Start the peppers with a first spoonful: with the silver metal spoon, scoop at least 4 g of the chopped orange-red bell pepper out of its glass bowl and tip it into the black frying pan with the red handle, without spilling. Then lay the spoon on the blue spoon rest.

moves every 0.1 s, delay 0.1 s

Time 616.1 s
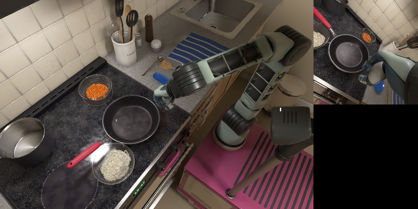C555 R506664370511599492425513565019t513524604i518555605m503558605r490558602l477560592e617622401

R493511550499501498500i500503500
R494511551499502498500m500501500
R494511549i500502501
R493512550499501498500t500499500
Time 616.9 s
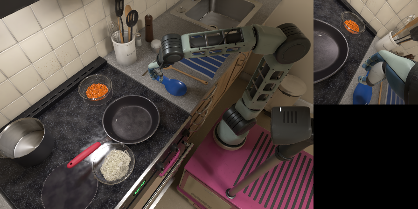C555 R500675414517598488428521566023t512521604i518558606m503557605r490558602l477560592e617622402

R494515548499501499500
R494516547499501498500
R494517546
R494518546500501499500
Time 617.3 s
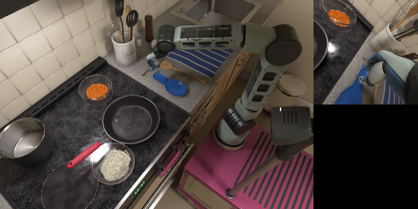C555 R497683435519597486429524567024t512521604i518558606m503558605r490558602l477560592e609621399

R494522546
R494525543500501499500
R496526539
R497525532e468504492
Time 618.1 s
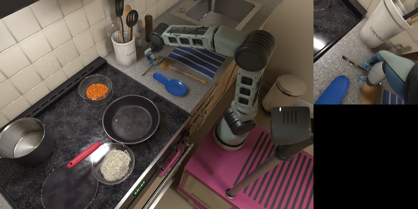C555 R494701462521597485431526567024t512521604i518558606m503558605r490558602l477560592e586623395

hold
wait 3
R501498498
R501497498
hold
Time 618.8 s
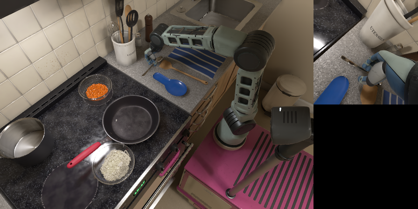C555 R494701462521597485431526567024t512521604i518558606m503558605r490558602l477560592e587623395

hold
R501499499
R501500499
R500501500
R500502501
R499502502
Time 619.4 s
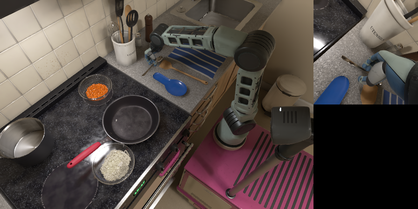C555 R493701462521597485431526567024t512521604i518558606m503558605r490558602l477560592e586623395

R499503502
R499504502
R500504503
R500503503
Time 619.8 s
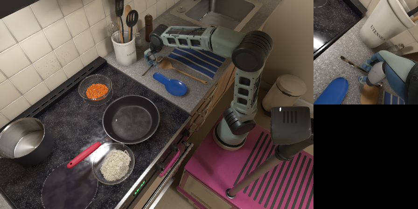C555 R493703463521597485431526567024t512521604i518558606m503558605r490558602l477560592e584624395

R499503502
R499503502
R500504502
R500504501
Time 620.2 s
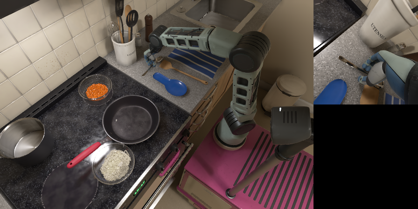C555 R492705464521597485431526567024t512521604i518558606m503558605r490558602l477560592e582624395

R500504500
R501505500
R501505500
R501504499
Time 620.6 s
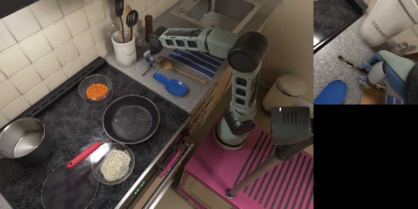C555 R492707465521597485431526567024t512521604i518558606m503558605r490558602l477560592e581625395

R501504499
R501504499
R500504499
R501499499
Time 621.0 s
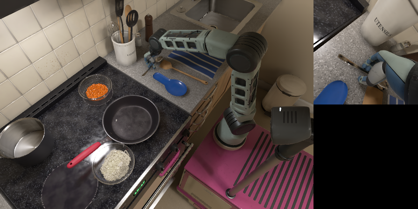C555 R492709465521597485431525567023t512521604i518557605m503558605r490558602l477560592e580625394

hold
hold
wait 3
R499499500500499500500t500503500i500496500m500497500r500496500l500497500
R499499501500498500500t500505500i500495500m500496500r500495500l500495500
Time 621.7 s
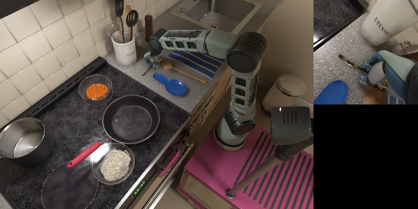C555 R492709465521597485431526567023t512521604i518557605m503557605r490558602l477560592e580625395

Ri500495500m500496500r500494500l500495500
Rt500504500i500494500m500496500r500494500l500495500
Rt500504500i500494500m500496500r500494500l500495500
Rt500504500i500494500m500496500r500494500l500495500
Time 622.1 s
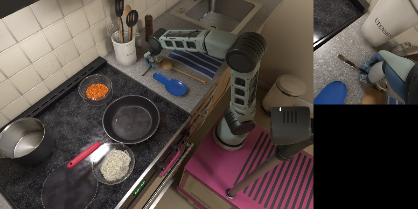C555 R492709465521597485430526566012t512527604i518550606m503552605r490551602l477553592e580625395

Rt500504500i500494500m500495500r500494500l500494500
Rt500504500i500494499m500495500r500494500l500494500
Rt500499500i500497499m500495500r500499499l500495500
Ri500499499m500495500
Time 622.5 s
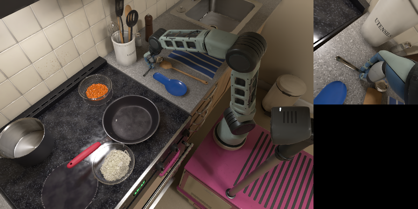C555 R492709465521597485430526566004t512529605i518545606m503547605r489545603l476546592e580625395

Rt500505499i500498500m500500499r500499499l501496500
Rt501512497i500495499m500500499r500499500
Rt502516495i499492497m500499499
Rt502516494i499490495m500497498r501498499
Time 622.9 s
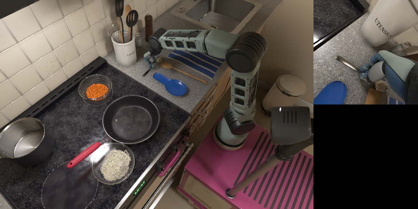C555 R492709465521597485430526566002t513530605i518544606m503545605r489545602l477542592e580625395

R500500499i499490496m500496498r501497499l500499500
hold
R501499499t501513495i499490496r500499499
R500497498t501514495r500499499
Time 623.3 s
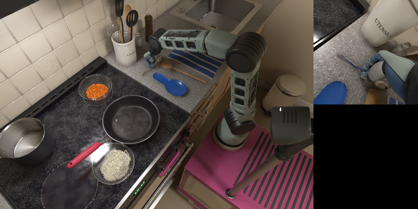C555 R492709465521597485429526566000t513532604i518543606m503544604r490544602l477541592e580625395

R499493496
R497485492500501500500
R496479489500502500500
R494475486499504500500
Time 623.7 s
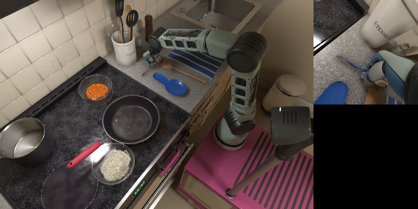C555 R491705463521597485430526567000t513532604i519542605m503544604r490544602l477541592e582624394

R493473483499506499500
R491473479499508499500
R489472475499511500500
R487472473498514500500
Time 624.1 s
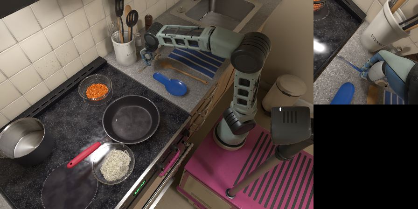C555 R487694455520596481438527573000t513532604i519542605m503544604r490544602l477541592e584624392

R486473470498517500500
R486476469497519500500
R487480471496520501500
R487483473496520502500
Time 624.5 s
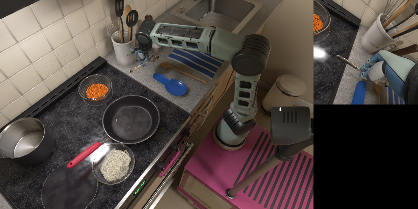C555 R480683442513595473459530586000t513532604i519542605m503544604r490544602l477541592e581625389

R487485475496520503500e489504487
R486487477495521504500
R486489480496520505500
R486490483496520507500
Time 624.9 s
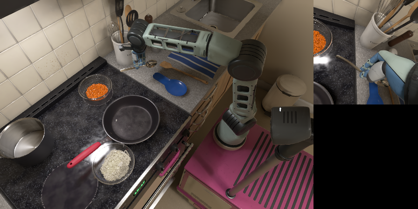C555 R473678431498594465486535593000t513532604i519542605m503544604r490544602l477541592e577626384

R485491486496519508500
R484492489497519510500
R484493492498518511500
R483493495499518512500i498490496m501498500
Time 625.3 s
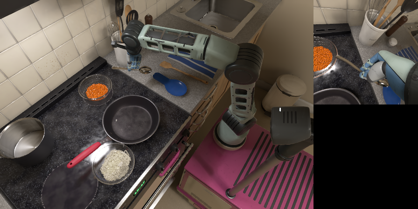C555 R465674426475590464508539592000t513532604i519542605m503544604r490544602l477541592e575627381

R482494497500518512500
R480494498501518513500
R480495500502517514500
R479495501504517514500i497490495
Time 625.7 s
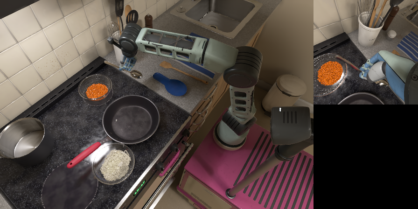C555 R456672425450583474525542587000t513532604i520542605m504544605r490545602l477541592e573628377

R478496502505516514500
R475499503506516515500
R474500505508516515500
R473502505510515515500
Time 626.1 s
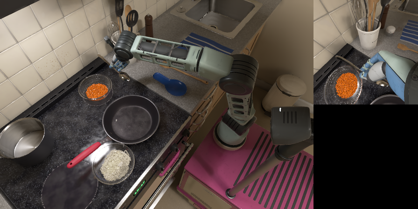C555 R445671428430571495537542583000t512532604i518542605m504544605r490545602l477541592e566632368

R473504507510514514500e471524465
R473508508511513513500e466529463
R472511508513512513500e463534464
R473513507513510512500
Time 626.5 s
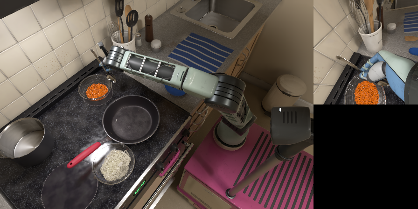C555 R432673432418554521545537581000t512532604i518542605m504544605r490545602l477541592e551645353

R476513507511508510500
R484509506508505507500
R491506504505503505500
R497502501
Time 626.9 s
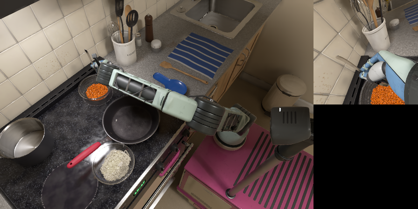C555 R422678435415539536549531581000t512532604i518542605m504544605r490545602l477541592e540657345

R500500500501501501500
hold
hold
hold
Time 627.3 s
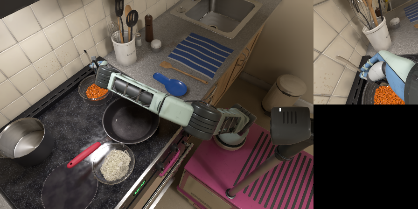C555 R421679435415537538550531581000t512532604i518542605m504544605r490545602l477541592e539658344

Ri499491496
R502498502
R503498502
hold
hold
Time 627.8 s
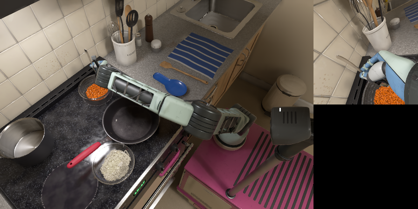C555 R422679435415537538550531581000t512532604i517543605m504544605r490544602l477541592e540658344

hold
R501502500498500501500
R501506501496500503500
R501511501494500504500
R501515501492500505500
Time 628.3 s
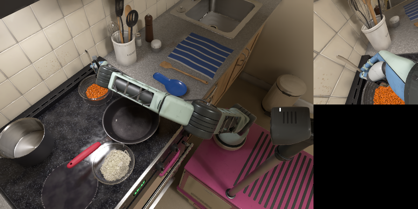C555 R421681436414536537549535580000t512532604i517543605m504544605r490544602l477541592e540657345

R502515501494500504500
R501512500496499502500
R501510498496499501500
R501507498495500502500
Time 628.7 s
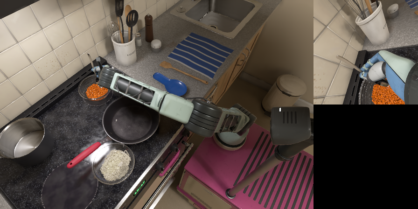C555 R421688436412535533547544577000t512532604i517543605m504544605r490544602l477541592e540656347

R500505497492500503500
R500504497489500504500
R500503496488500504500
R500503495488500504500
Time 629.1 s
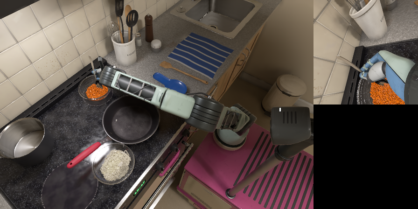C555 R421690434411535529544556570000t512532604i517543605m504544605r490544602l477540592e542652352

R500504495489500504500
R500504496489500504500
R499504494489500504500
R499504493490500503500
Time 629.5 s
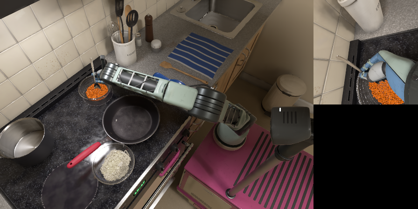C555 R420693432409534523541570559000t512532604i517543605m504544605r490544602l477540592e545647357

R498504491491500503500
R498502490492500503500
R498501491491500503500
R499501494490500504500
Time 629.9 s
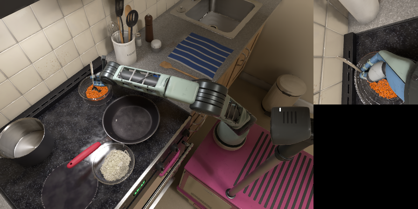C555 R419694428407532519537579549000t512532604i517542605m504544605r490545602l477541592e546645361

R500500497489500504500
R501499497489500504500
R501499498488500504500t503514495m500497498
R500498498488500504500
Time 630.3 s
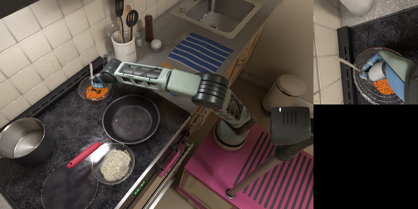C555 R418695427405529514532588535000t512532604i517542605m504544605r490545602l477541592e548642368

R501497500488500504500
R502495501488500504500
R503494504487500505500
R503494505487500505500
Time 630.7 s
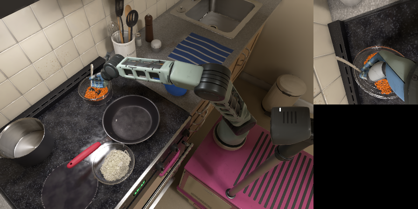C555 R418694427404525509527595519000t512532604i517542605m504544605r490545602l477541592e551638376

R503493507487500505500
R503492506487499504500
R504492507486499504500
R503493505487500505500
